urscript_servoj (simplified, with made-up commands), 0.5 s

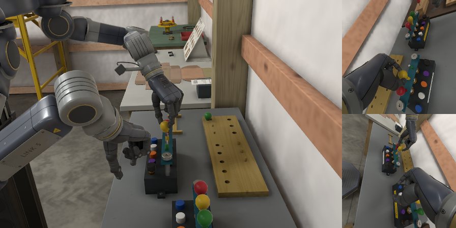R joints 85 49 -62 110 85 -101 -46, 364 -295 213, 0 0 -100, 47 88 0, 21, tips 15 22 124, 15 72 125, 6 43 74, -10 40 66, -21 39 60. L joints 28 72 -89 106 52 -65 36, 445 -25 181, 0 0 -100, -71 70 0, 13, tips 19 -27 124, 19 -65 125, 7 -45 63, -10 -43 56, -22 -42 51. Torso joints 676. Base. Camera 481 -848 598, -2 90 -43, 100 1 -4
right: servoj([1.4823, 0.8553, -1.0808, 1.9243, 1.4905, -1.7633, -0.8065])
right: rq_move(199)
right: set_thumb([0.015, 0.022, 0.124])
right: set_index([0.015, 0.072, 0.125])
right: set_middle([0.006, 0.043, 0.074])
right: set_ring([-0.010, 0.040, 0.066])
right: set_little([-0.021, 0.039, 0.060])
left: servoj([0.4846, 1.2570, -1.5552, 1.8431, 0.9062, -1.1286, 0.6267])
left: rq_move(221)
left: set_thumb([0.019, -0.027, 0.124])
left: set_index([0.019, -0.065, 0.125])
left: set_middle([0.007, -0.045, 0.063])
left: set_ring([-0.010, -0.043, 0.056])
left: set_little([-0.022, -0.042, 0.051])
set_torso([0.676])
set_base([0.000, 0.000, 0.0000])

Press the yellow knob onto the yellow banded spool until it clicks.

right: servoj([1.4813, 0.8568, -1.0795, 1.9244, 1.4921, -1.7638, -0.8051])
right: rq_move(198)
right: set_thumb([0.015, 0.022, 0.125])
right: set_middle([0.006, 0.044, 0.074])
right: set_little([-0.021, 0.039, 0.059])
left: servoj([0.4879, 1.2511, -1.5671, 1.8398, 0.8983, -1.1147, 0.6280])
left: rq_move(255)
left: set_thumb([0.021, -0.054, 0.115])
left: set_index([0.020, -0.040, 0.115])
left: set_ring([-0.011, -0.042, 0.056])
set_base([0.000, 0.000, -0.0001])
